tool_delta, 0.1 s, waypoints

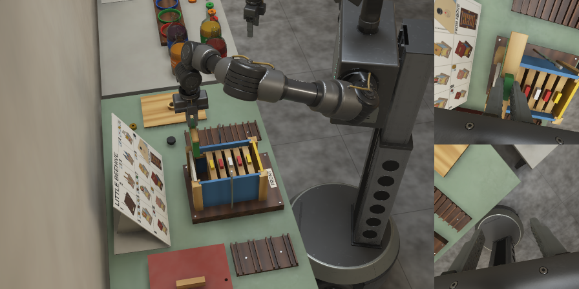R 103 1293 1825, 0 100 0, 34 0 94, 70. L -124 1324 1337, 0 100 0, 98 0 18, 11. Base. Camera 2382, -2 73 68, 100 3 0

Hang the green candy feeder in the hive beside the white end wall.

R499500499500500500500 L425516505500500500489 B499500500
